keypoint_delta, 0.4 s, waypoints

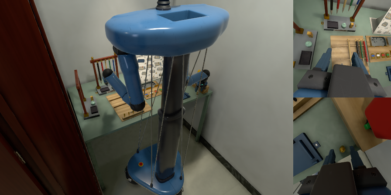R 499 996 1401, -4 97 25, 99 1 15, 45. L -300 788 1222, -10 75 65, 96 -11 27, 62. Base. Camera 1851, -1 61 79, 100 1 0

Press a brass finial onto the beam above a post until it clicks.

R498532505503501501503500500 L500500500496500499504499501 B500500500
